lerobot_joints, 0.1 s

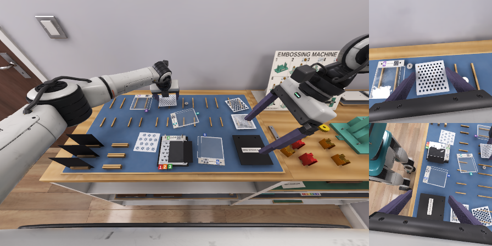R joints 96 72 -86 118 -70 83 -43, 382 -236 1021, 0 34 -94, 100 1 0, 120. L joints 82 9 -94 51 -118 62 56, 719 99 895, 50 5 -86, 10 -100 0, 99. Torso joints 387. Base. Head 0 50. Camera 147 0 1352, 64 0 -77, 0 -100 0
{"right_j1.pos": 95.5, "right_j2.pos": 71.7, "right_j3.pos": -86.0, "right_j4.pos": 118.4, "right_j5.pos": -70.3, "right_j6.pos": 82.5, "right_j7.pos": -43.5, "right_grip.pos": 94, "left_j1.pos": 82.0, "left_j2.pos": 9.0, "left_j3.pos": -94.2, "left_j4.pos": 50.6, "left_j5.pos": -117.6, "left_j6.pos": 61.7, "left_j7.pos": 55.9, "left_grip.pos": 78, "t1.pos": 387.3, "forward.pos": 0.0, "left.pos": 0.0, "turn_left.pos": 0.0, "pan.pos": 0.0, "tilt.pos": 50.1}

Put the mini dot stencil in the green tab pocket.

{"right_j1.pos": 95.5, "right_j2.pos": 71.7, "right_j3.pos": -86.0, "right_j4.pos": 118.4, "right_j5.pos": -70.3, "right_j6.pos": 82.5, "right_j7.pos": -43.5, "right_grip.pos": 94, "left_j1.pos": 83.8, "left_j2.pos": 14.1, "left_j3.pos": -94.8, "left_j4.pos": 64.9, "left_j5.pos": -119.4, "left_j6.pos": 66.6, "left_j7.pos": 63.7, "left_grip.pos": 75, "t1.pos": 387.3, "forward.pos": -0.1, "left.pos": 0.0, "turn_left.pos": 0.0, "pan.pos": 0.1, "tilt.pos": 50.0}
